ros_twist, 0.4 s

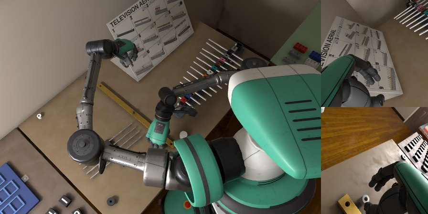R 256 233 841, -3 1 -100, -79 61 3, 30, tips 15 24 124, 24 69 126, 6 69 126, -10 41 66, -21 39 60. L 587 256 985, 5 -7 -100, -62 78 -9, 26, tips 15 -26 125, 23 -67 125, 6 -68 125, -10 -40 66, -21 -39 59. Base. Camera -100 360 1835, 46 -16 -87, -33 -95 0

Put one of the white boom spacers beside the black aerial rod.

right_twist: {linear: {x: 0.000, y: 0.001, z: -0.002}, angular: {x: 0.00, y: 0.00, z: 0.00}}
right_gripper: {position: 0.029}
right_thumb: {thumb_x: 0.000, thumb_y: 0.000, thumb_z: 0.000}
right_index: {index_x: 0.000, index_y: 0.000, index_z: 0.000}
right_middle: {middle_x: 0.000, middle_y: 0.000, middle_z: 0.000}
right_ring: {ring_x: 0.000, ring_y: 0.000, ring_z: 0.000}
right_little: {little_x: 0.000, little_y: 0.000, little_z: 0.000}
left_twist: {linear: {x: -0.003, y: 0.024, z: 0.006}, angular: {x: 0.00, y: 0.00, z: 0.00}}
left_gripper: {position: 0.026}
left_thumb: {thumb_x: 0.000, thumb_y: 0.000, thumb_z: 0.000}
left_index: {index_x: 0.000, index_y: 0.000, index_z: 0.000}
left_middle: {middle_x: 0.000, middle_y: 0.000, middle_z: 0.000}
left_ring: {ring_x: 0.000, ring_y: 0.000, ring_z: 0.000}
left_little: {little_x: 0.000, little_y: 0.000, little_z: 0.000}
cmd_vel: {linear: {x: 0.000, y: 0.000}, angular: {z: 0.000}}
